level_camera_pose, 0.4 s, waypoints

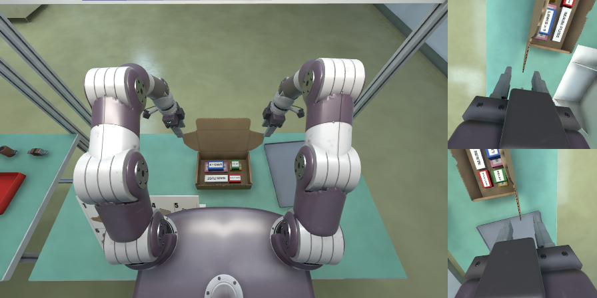R 188 637 497, -16 99 -1, -2 0 100, 45. L -189 636 493, 16 99 -1, 2 -2 -100, 45. Base. Head 0 58. Camera 880, 0 85 53, 100 0 0
R547659374484599499498500600045 L453659373516599499502498400045 B500500500 E500500

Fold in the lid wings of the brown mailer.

R546663375484599500498499600040 L454662373516599499502499400040 E500499
